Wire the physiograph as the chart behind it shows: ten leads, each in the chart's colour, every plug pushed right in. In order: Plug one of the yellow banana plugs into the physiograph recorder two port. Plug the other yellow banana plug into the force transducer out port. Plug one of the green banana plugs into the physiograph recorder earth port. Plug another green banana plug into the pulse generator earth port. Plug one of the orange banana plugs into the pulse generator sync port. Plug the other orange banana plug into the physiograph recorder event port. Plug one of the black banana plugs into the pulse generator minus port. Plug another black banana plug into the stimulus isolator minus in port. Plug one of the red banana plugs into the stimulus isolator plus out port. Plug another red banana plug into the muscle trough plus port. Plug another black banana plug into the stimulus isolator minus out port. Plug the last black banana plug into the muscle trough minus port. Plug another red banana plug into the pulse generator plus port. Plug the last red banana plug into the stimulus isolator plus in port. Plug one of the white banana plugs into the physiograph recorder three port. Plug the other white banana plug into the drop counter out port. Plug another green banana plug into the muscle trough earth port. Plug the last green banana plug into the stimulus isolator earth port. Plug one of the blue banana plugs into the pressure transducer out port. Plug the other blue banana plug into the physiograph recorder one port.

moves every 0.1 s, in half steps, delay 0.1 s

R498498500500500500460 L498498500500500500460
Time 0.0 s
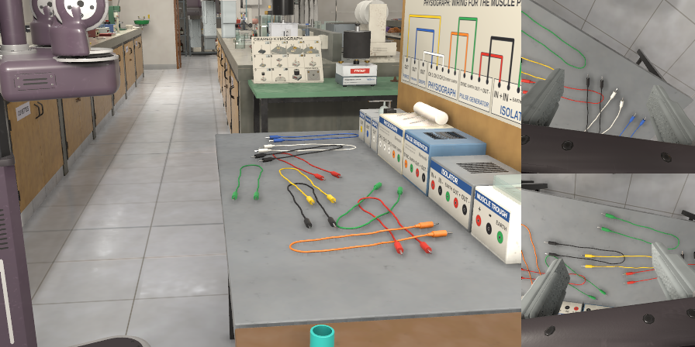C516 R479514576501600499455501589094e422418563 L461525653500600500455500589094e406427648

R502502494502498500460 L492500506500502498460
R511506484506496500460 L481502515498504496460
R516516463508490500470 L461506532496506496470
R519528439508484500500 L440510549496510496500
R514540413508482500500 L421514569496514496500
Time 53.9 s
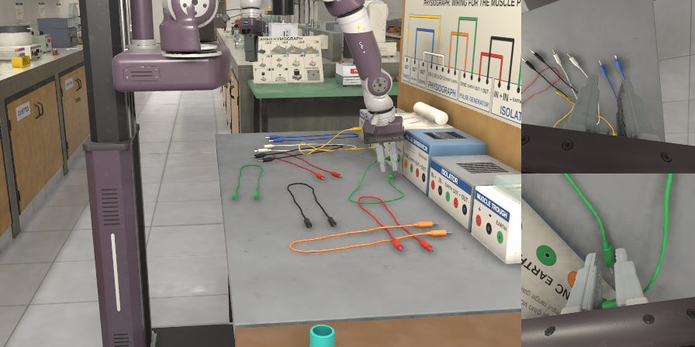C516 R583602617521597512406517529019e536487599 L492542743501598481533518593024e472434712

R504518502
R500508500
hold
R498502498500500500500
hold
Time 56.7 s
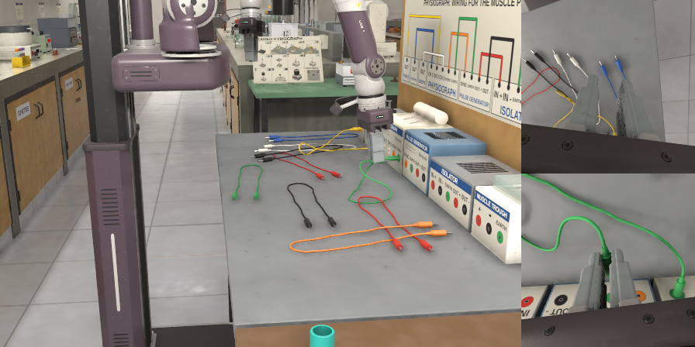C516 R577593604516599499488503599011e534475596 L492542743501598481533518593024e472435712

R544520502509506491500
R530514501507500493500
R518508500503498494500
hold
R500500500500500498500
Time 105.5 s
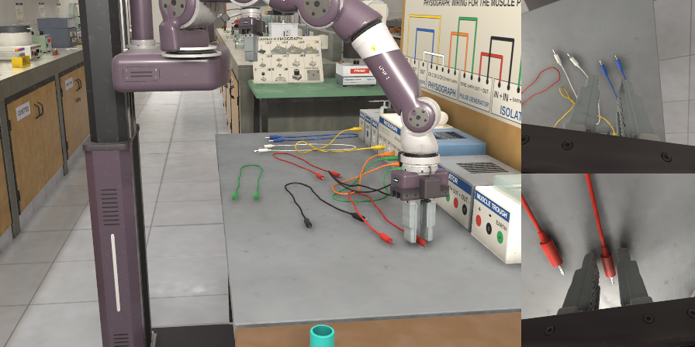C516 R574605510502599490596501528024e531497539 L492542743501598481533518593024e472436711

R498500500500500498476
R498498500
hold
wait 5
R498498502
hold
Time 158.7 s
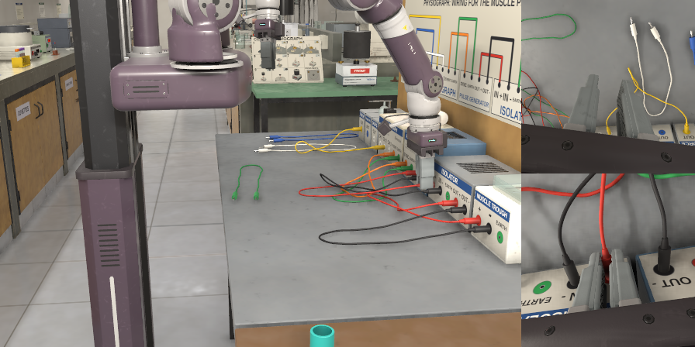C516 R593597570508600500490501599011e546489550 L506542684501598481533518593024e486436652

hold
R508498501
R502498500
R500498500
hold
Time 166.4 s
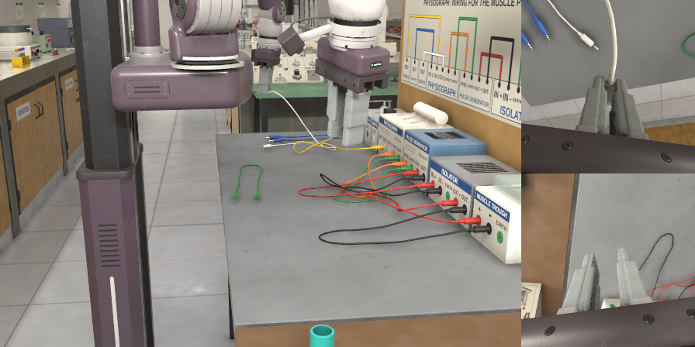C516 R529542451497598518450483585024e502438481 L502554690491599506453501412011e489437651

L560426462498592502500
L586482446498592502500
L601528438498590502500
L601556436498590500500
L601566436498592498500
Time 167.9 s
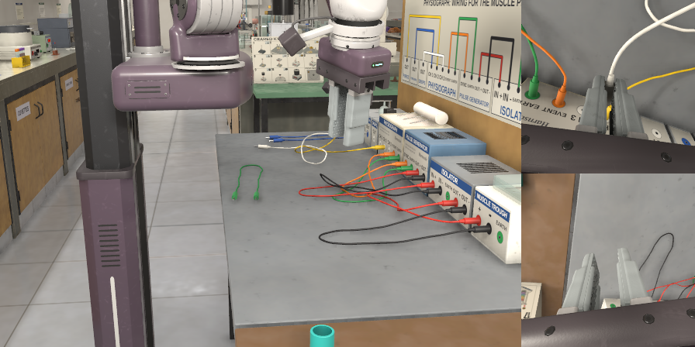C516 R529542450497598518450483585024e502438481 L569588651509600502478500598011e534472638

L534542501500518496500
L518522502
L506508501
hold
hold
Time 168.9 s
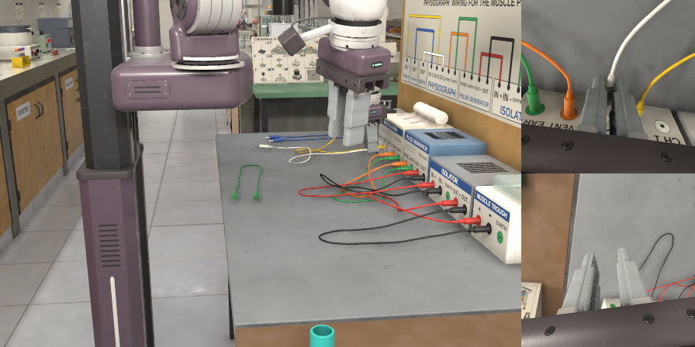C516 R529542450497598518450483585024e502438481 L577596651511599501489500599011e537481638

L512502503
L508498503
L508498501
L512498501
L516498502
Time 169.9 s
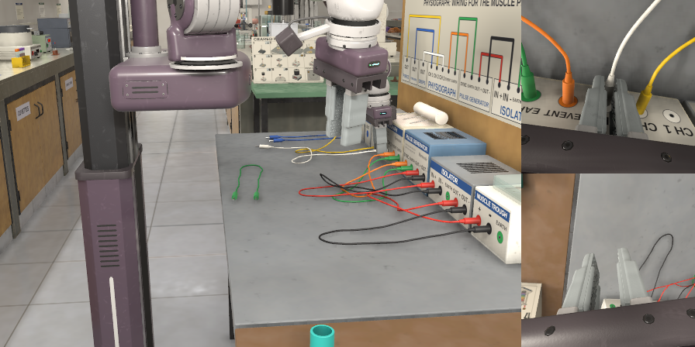C516 R529542450497598518450483585024e502438481 L584597652510599501489500599011e539485637

L516500504500500496500
hold
hold
L508500503
L502500502
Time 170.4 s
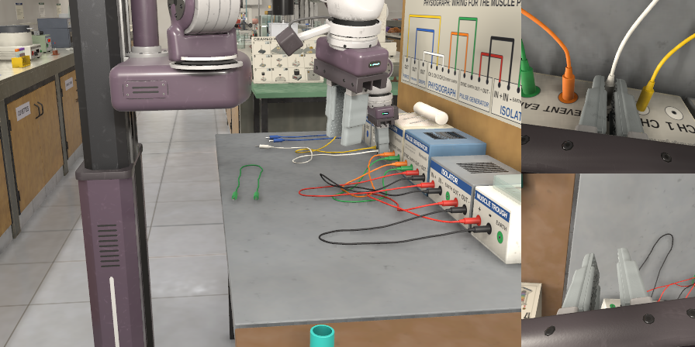C516 R529542450497598518450483585024e502438481 L584597652511599501489500599011e539485638

L500500502
hold
L500500502500500500500
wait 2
L498498502
hold
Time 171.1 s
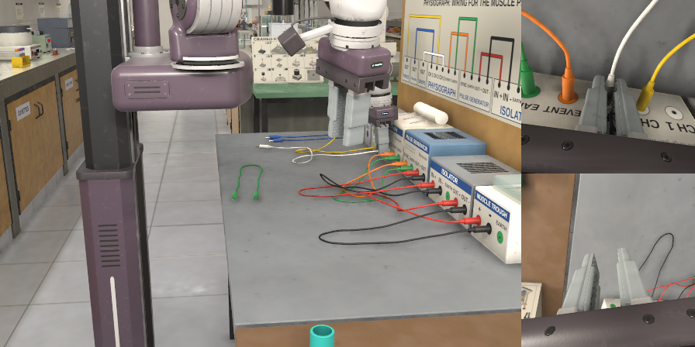C516 R529542450497598518451483585024e502438481 L584597652512599501490500599011e539484638

hold
hold
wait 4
L498498502500500500513
hold
hold
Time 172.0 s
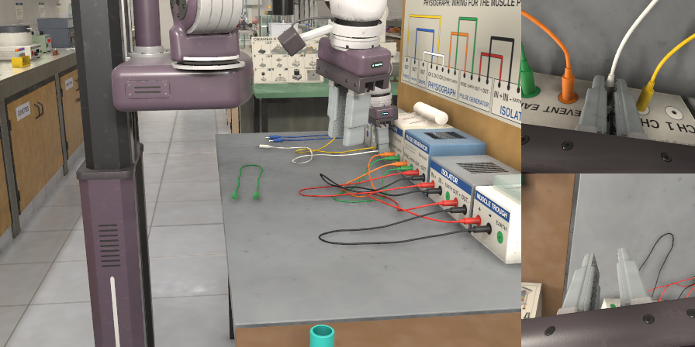C516 R529542450497598518450483585024e502438481 L584597652512599501490500599024e539484638

L500498500500500502500
L498494500502500504500
L496488500499500506500
L494482499499500506500
L492474501499490506500
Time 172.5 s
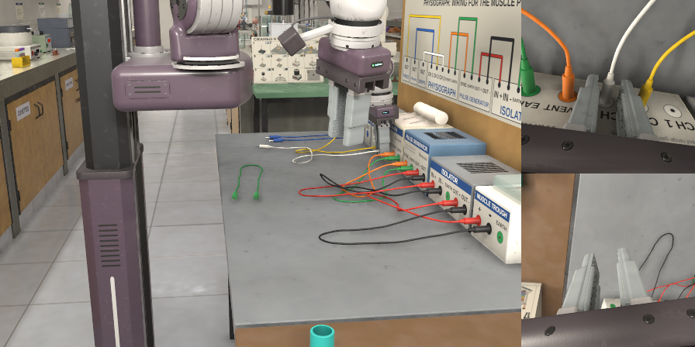C516 R529542450497598518450483585024e502438481 L584595652508600501490500599024e539483637

L490470501499478506500
L488470503497456506500
L484472502497430506500
L479476506497414506500
L475480508495410506500
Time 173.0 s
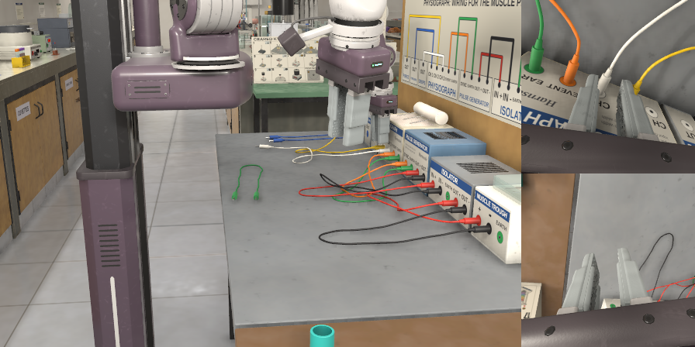C516 R529542450497598518450483585024e502438481 L580588653502600502444500583024e538477637

L471486509493408505500
L469490509494408503500
L469494511494408501500
L467496511494408501500
L469498511492410501500
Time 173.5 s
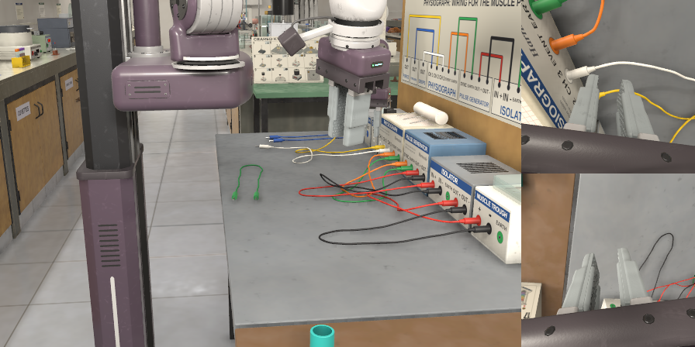C516 R529542450497598518450483585024e502438481 L574586655500600497402501522024e534473641

L469498511492410499500
L469498511494410499500
L469498511494410497500
L469498511494408495500
L471500509494410495500
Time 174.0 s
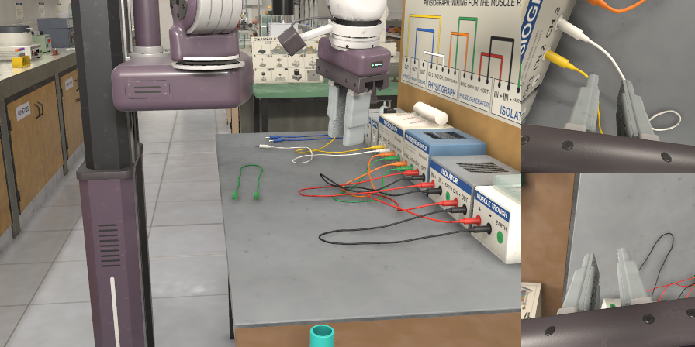C516 R529542450497598518450483585024e502438481 L566586658506600493419500441024e530469645

L477500508496424496500
L485498507498448498500
L492498503500472500500
hold
L498498500500498500500
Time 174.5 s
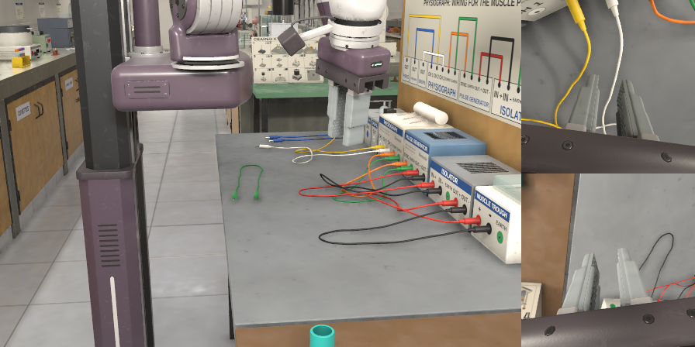C516 R529542450497598518450483585024e502438481 L562586659511599495458500409024e528467646

hold
hold
L490494501502500504500
L480486500505500509500
L458470496507500513500
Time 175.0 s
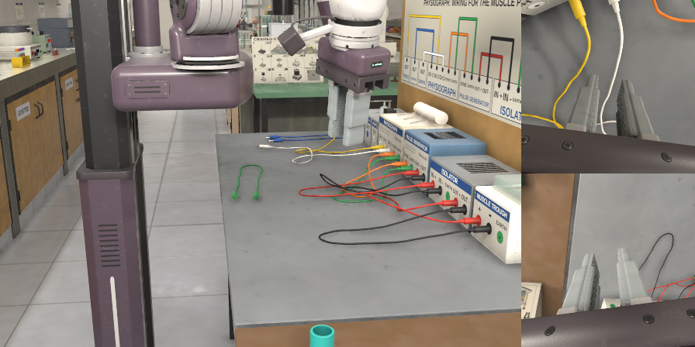C516 R529542451497598518450483585024e502438481 L560584659508600496459500409024e528465646

L430452493507500515500
L428450493505502513500
L444464494
L468480497
L488492501500500502500
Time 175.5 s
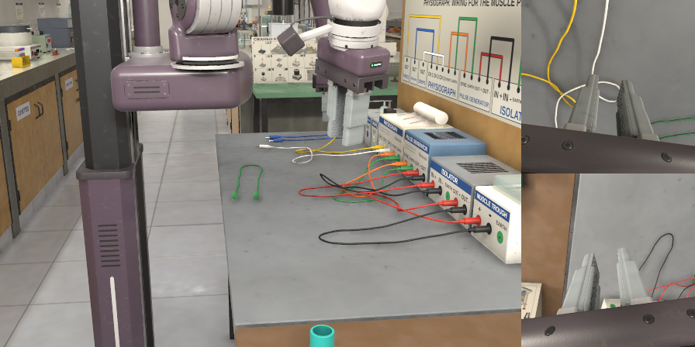C516 R529542450497598518450483585024e502438481 L546575658501600500458500409024e521454644

L496498502
hold
hold
L498498500 B500495500
B499484501
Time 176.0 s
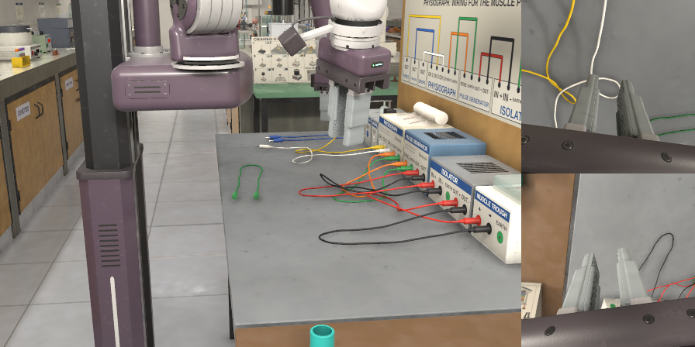C516 R529542450497598518450483585024e502438480 L546575657500600500458500409024e521454643

B498473502
B498471502
B499482501
hold
hold
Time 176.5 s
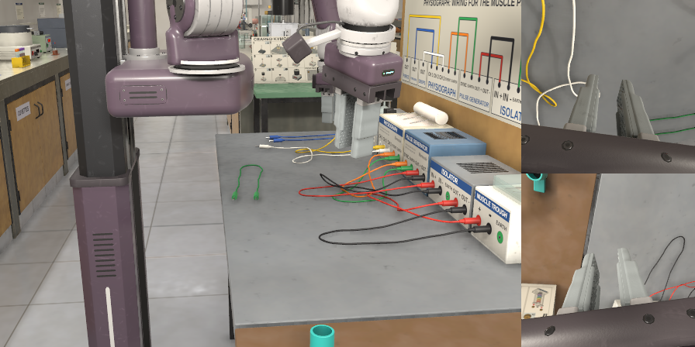C516 R530543438497598519450482585024e503438470 L546574645500600501458501409024e521454633

hold
hold
hold
hold
hold
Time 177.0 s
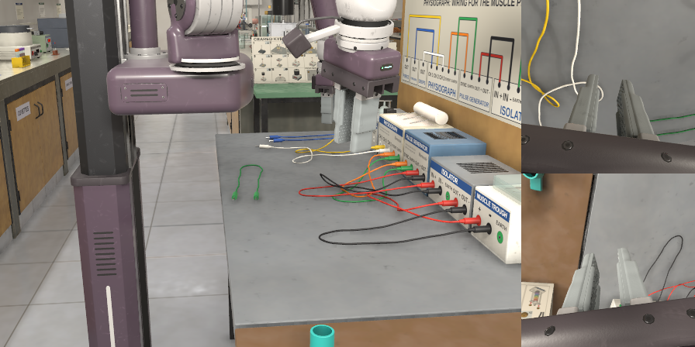C516 R530543440497598518450482585024e503438471 L546574647500600500458500409024e521454633

hold
hold
hold
L512504503500494500500
L531510507500486500500
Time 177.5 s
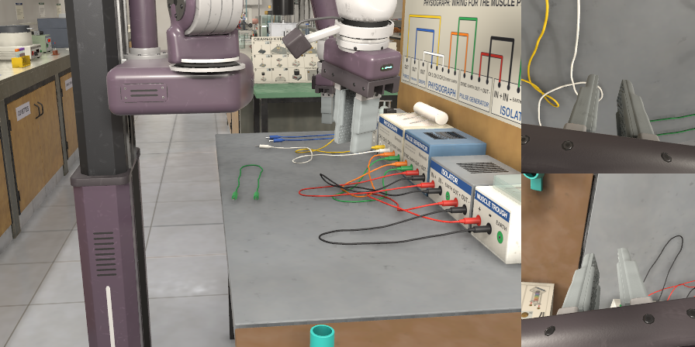C516 R530542440497598518450483585024e503438471 L547575648500600500460500408024e522455633

L561522514500476500500
L586532523500466500500
L604538529500462498500
L606538529500462498500
L580530520500470498500
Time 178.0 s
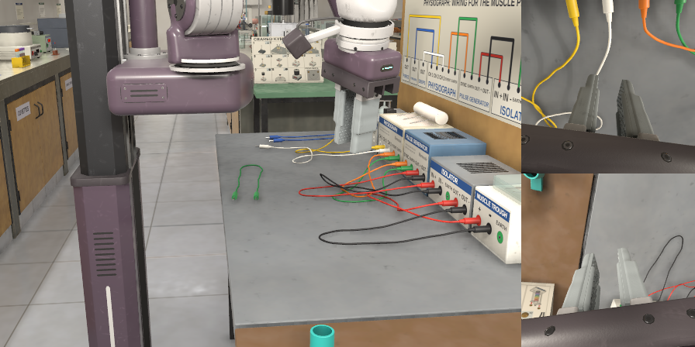C516 R530542440497598518450483585024e503438471 L572584654499600499490499400024e532471635

L551518513502480498500
L523506506
hold
L500498500500500498500
hold
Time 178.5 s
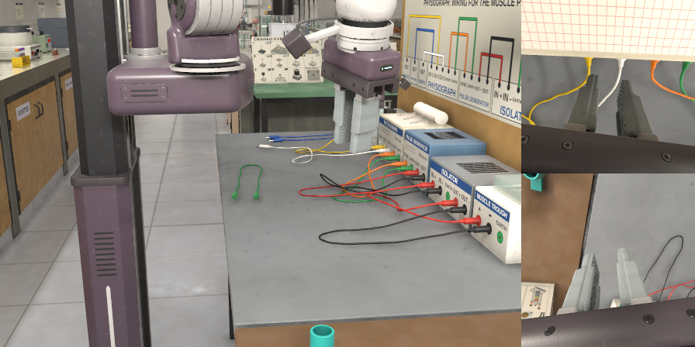C516 R530542440497598518450483585024e503438471 L576586655499600500496500400024e535477635

L496498502
L484494500
L468486499
L438474494
L410464493
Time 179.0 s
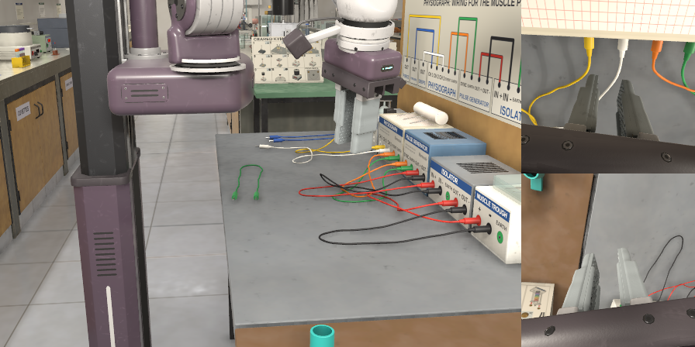C516 R530542440497598518450483585024e503438471 L570583655500600500497500400024e532471635

L393460489
L392460491
L418468491
L446480494
L472490497
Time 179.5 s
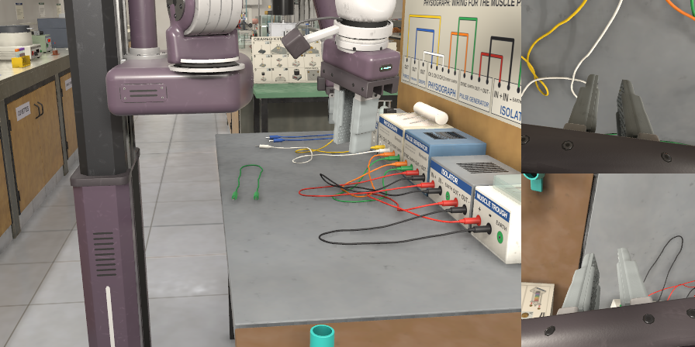C516 R530542440497598518450483585024e503438471 L547575652501600500497500400024e521456636

hold
hold
hold
B499499500
B491497499
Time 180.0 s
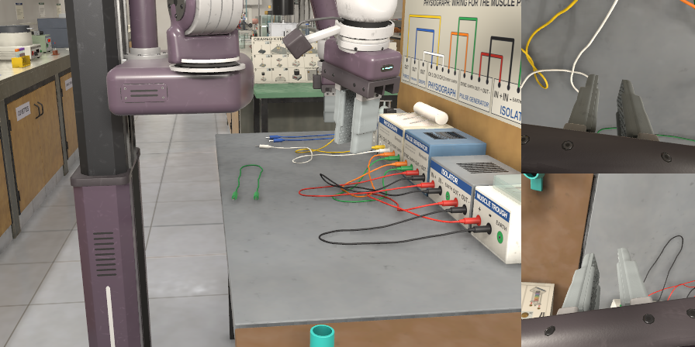C516 R530542440497598518450483585024e503438471 L546575652500600500497500400024e521455636

B477492499
B463486498
B454483497
B453483497
B460485498
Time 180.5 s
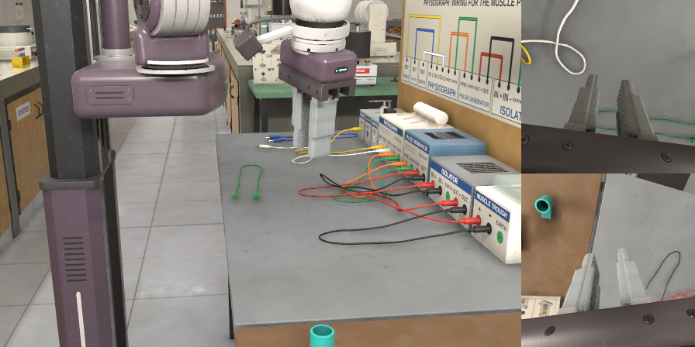C516 R510542431498598518451483585024e484438462 L528574643500600500496500400024e503455627

B473489498
hold
hold
hold
hold
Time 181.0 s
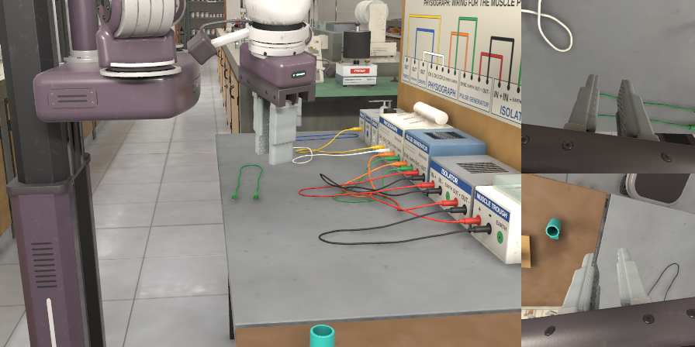C516 R505542428497598518451483585024e478438458 L524575639499600500495500400024e497455623

hold
L494496499502500498500
L513502507510504499500
L537510517518512498500
L571520531522522496500
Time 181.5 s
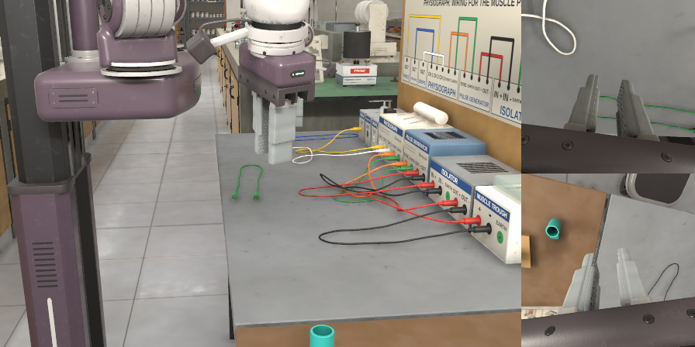C516 R504542427497598518451483585024e478438458 L526576641501600507492507401024e499457621

L600528543524528496500
L620534553525532494500
L621534555523532492500
L594526543515526493500
L558514527506516497500
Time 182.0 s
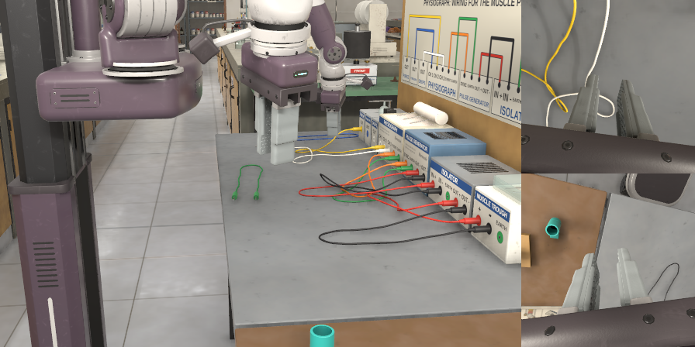C516 R505542427497598518451483585024e478438458 L554584653508597523467525409024e510474621

L527504515
L506498505502504498500
hold
L498498500500500498500
hold
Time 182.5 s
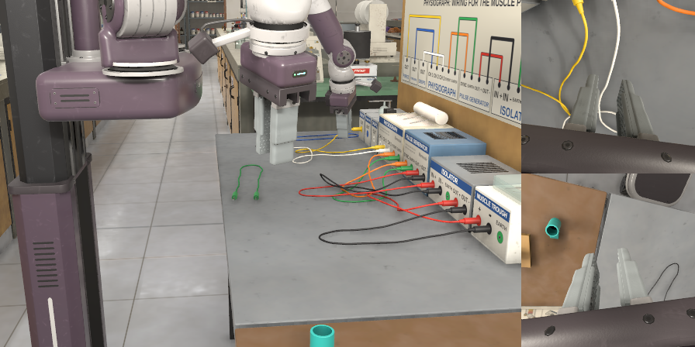C516 R504542427497598518451483585024e478438458 L558585654510597524464526410024e511477621

L498500502
L487498507498498504500
L469498511493496509500
L442496523491492511500
L419496533491490511500
L396496543491488511500
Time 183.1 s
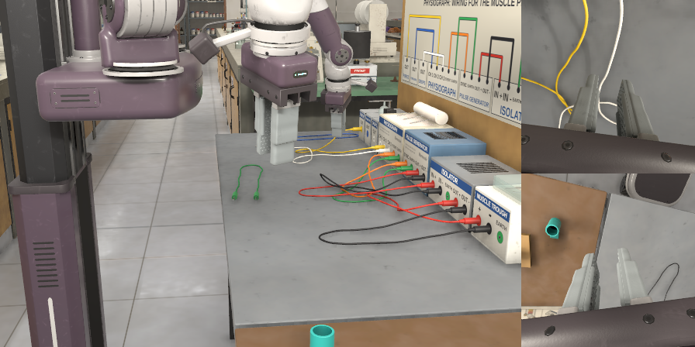C516 R505542427497598518451483585024e478438458 L549585658503598520467520408024e508474626

L385496548491488511500
L379498551491488511500
L377502551491488513500
L375504551491488513500
L379506549491490511500
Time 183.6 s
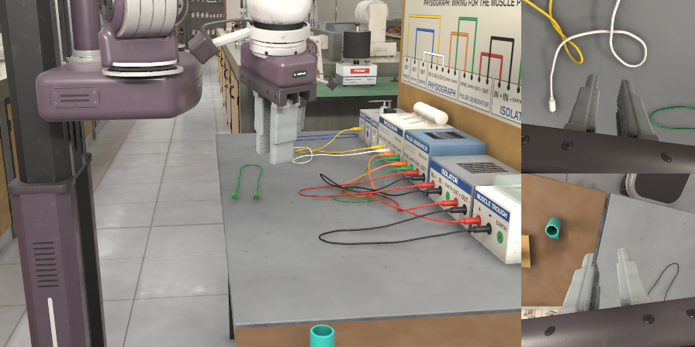C516 R504542427497598518451483585024e478438458 L519585671492599511475509404024e494470639

L385506546491490511500
L396506541491490511500
L425504529493492507500
L452502520
L477500508502498502500
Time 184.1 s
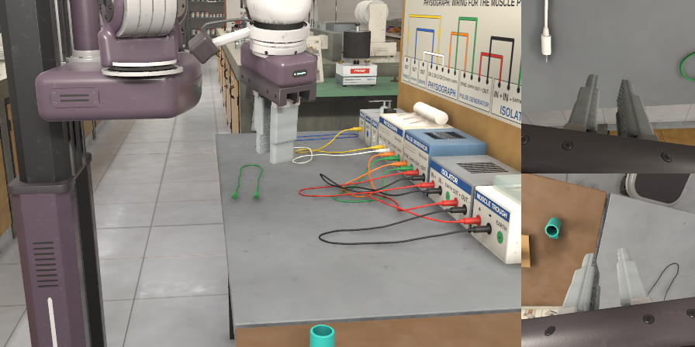C516 R504542428497598518451483585024e478438458 L494586681484599502483499402024e483471649

hold
hold
hold
B501501500
B506508500
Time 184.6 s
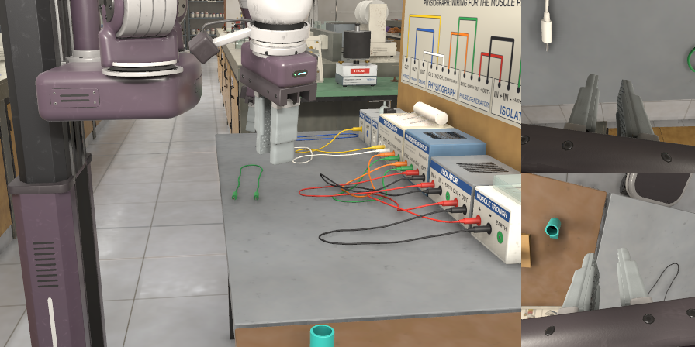C516 R504542428497598518451483585024e478438458 L493586681484599503483500401024e483471649

B516519500
B525530500
B530538500
B531538500
B527533500
